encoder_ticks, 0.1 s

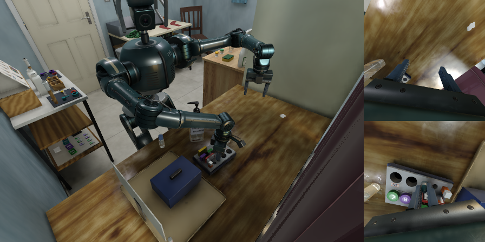R joints 89 8 -111 71 -83 72 38, 508 -20 54, -2 -2 -100, 40 -92 1, 14. L joints 102 56 -94 97 -83 95 159, 476 297 233, 0 0 -100, 88 47 0, 78. Torso joints 348. Base. Camera 799 -509 744, -56 52 -65, 71 71 -5
3065,2141,786,2852,1102,2863,2477,14,3209,2689,979,3147,1107,3129,3855,78,348,0,0,2048

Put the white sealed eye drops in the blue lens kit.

3065,2137,785,2847,1104,2869,2476,29,3209,2689,979,3147,1107,3129,3855,78,348,0,0,2048
